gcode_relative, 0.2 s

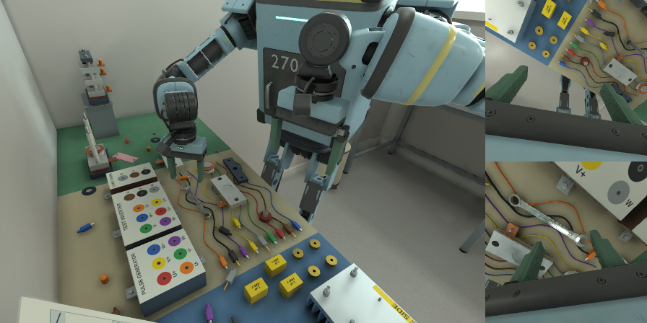R 434 -130 81, 2 1 -100, 50 -87 0, 70. L 393 180 268, 0 0 -100, 0 -100 0, 110. Base. Camera 791 340 529, -66 -50 -56, -63 78 4

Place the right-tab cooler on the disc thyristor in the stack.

T1 G91 G1 X-18.1 Y15.1 Z-3.7 A0.4 B0.3 C7.9 S69.8
